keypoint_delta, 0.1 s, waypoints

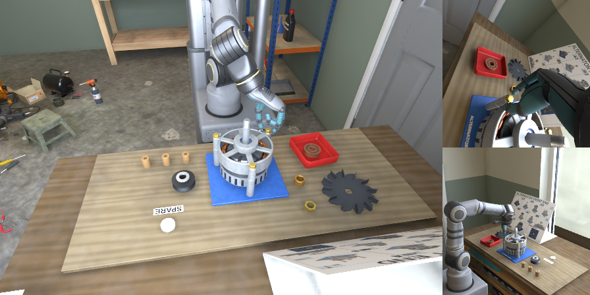R 112 395 517, -2 100 1, 90 2 -43, 12, tips 13 22 105, 13 57 105, 6 36 61. Base. Camera 527, -1 67 74, 100 1 0

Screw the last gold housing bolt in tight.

R499504500507500481504498516t500500500i500500500m500500501 B500500500
